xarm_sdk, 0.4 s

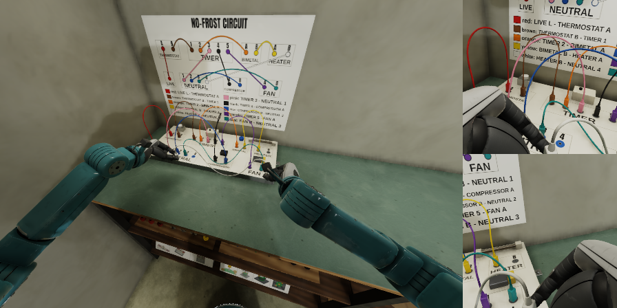R 496 -83 132, 50 50 -71, 71 -71 0, 1, tips 15 36 125, 16 59 126, 7 45 64. L 555 261 133, 35 -61 -71, -87 -50 0, 1, tips 15 -36 124, 16 -59 126, 7 -45 64. Base. Camera 146 8 524, 74 7 -66, 10 -100 0
right.set_servo_cartesian([496.0, -82.9, 132.1, 179.8, -45.0, 45.3])
right.set_gripper_position(5)
right.move_thumb(14.9, 36.4, 124.6)
right.move_index(15.6, 58.9, 125.9)
right.move_middle(6.7, 45.0, 64.3)
left.set_servo_cartesian([555.4, 261.4, 133.0, -179.8, -45.1, -60.3])
left.set_gripper_position(6)
left.move_thumb(15.0, -36.1, 124.3)
left.move_index(15.7, -58.6, 125.8)
left.move_middle(6.6, -45.1, 63.8)
base.move(0.0, 0.0, 0.0)

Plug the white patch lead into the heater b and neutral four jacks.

right.set_servo_cartesian([527.8, -88.0, 133.0, 179.9, -45.7, 45.2])
right.set_gripper_position(3)
right.move_thumb(15.9, 43.5, 122.5)
right.move_index(16.8, 51.4, 123.6)
right.move_middle(6.7, 45.0, 64.4)
left.set_servo_cartesian([570.2, 258.6, 132.9, -179.1, -46.2, -49.4])
left.set_gripper_position(2)
left.move_thumb(16.0, -43.3, 122.2)
left.move_index(16.8, -51.0, 123.6)
left.move_middle(6.5, -45.1, 63.2)
base.move(0.1, 0.0, 0.0)
